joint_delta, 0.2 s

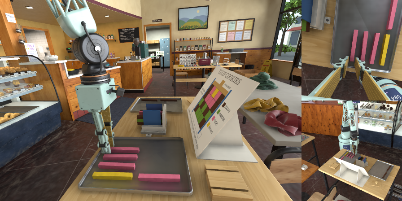R joints -16 25 136 0 19 47, 524 144 36, 0 0 -100, -51 -86 0, 25. Torso joints 58. Base. Camera 489 -356 367, 38 86 -33, 90 -42 -5

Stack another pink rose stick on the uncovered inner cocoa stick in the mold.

R500504503500492500500 B500500500
